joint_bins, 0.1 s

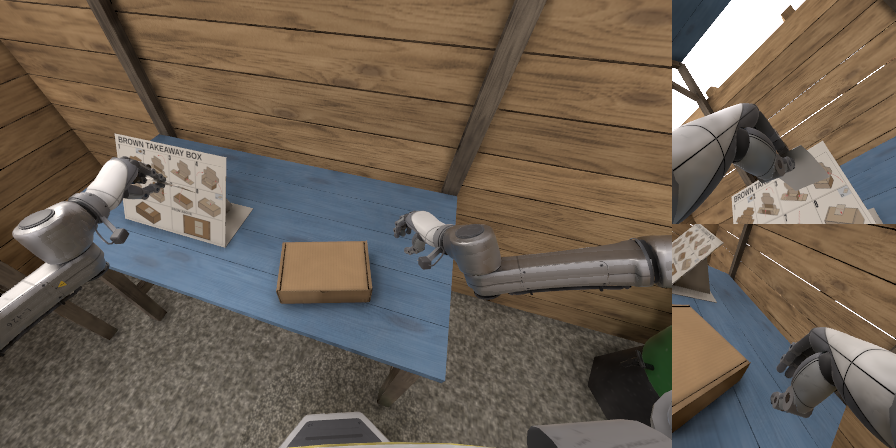R joints 49 68 -94 120 -14 -44 106, 563 -209 169, 23 15 -96, 93 25 26, 31, tips 15 27 134, 24 74 135, 6 74 135, -11 75 131. L joints 5 61 -20 104 -21 -8 81, 660 394 325, 70 -19 -69, -66 18 -73, 0, tips 17 -41 134, 19 -53 135, 7 -48 68, -11 -47 60. Torso joints 869. Base. Camera 130 -8 764, 65 -3 -76, -5 -100 0

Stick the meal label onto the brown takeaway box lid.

127 129 128 128 127 129 129 76 128 128 128 128 128 128 128 128 128 128 128 128 128 128 128 129 128 127 128 1 128 128 128 128 128 128 128 128 128 128 128 128 128 128 128 128
